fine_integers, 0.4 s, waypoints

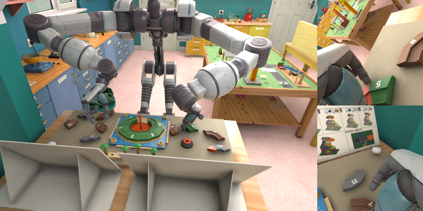R 652 -206 79, 31 27 -91, 64 -77 -1, 27, tips 21 25 153, 22 91 154, 9 54 93. L 597 228 37, -14 -20 -97, 85 -52 -2, 29, tips 21 -24 153, 22 -92 154, 9 -55 93. Base. Camera 1430 183 648, -85 -10 -52, -12 99 0
65163,-20600,7857,-27612,-9883,-5793,2710,2135,2487,15310,2223,9072,15429,877,5403,9317,59662,22822,3695,26315,14755,-3370,2928,2119,-2376,15301,2168,-9227,15441,874,-5462,9293,0,0,0

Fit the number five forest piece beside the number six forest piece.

65159,-20604,7866,-27612,-9882,-5790,2742,2120,2515,15344,2189,9102,15469,874,5411,9359,59673,22827,3999,26315,14762,-3367,1138,2212,-3641,15109,2271,-8063,15257,875,-5362,8893,32,-47,-6
